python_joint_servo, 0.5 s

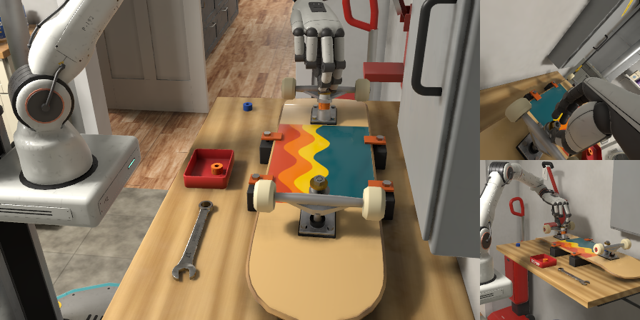R joints -36 36 71 -87 118 73, 643 195 143, 1 -26 -97, 29 -92 25, 19, tips 22 46 176, 34 87 178, 9 87 178, -14 57 94, -31 55 85. Torso joints 492. Base. Camera 647 -903 573, -16 85 -50, 99 16 -4
arm.servo_j([-0.627, 0.622, 1.246, -1.512, 2.059, 1.268])
arm.gripper.move(0.019)
arm.move_thumb(0.022, 0.046, 0.176)
arm.move_index(0.034, 0.087, 0.178)
arm.move_middle(0.009, 0.087, 0.178)
arm.move_ring(-0.014, 0.057, 0.094)
arm.move_little(-0.031, 0.055, 0.085)
torso.move(0.492)
base.move(0.000, 0.000, 0.000)

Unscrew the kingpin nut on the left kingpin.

arm.servo_j([-0.627, 0.479, 1.452, -1.407, 1.732, 1.238])
arm.gripper.move(0.010)
arm.move_thumb(0.022, 0.051, 0.176)
arm.move_index(0.034, 0.081, 0.178)
arm.move_middle(0.009, 0.080, 0.178)
arm.move_ring(-0.014, 0.056, 0.093)
arm.move_little(-0.030, 0.055, 0.084)
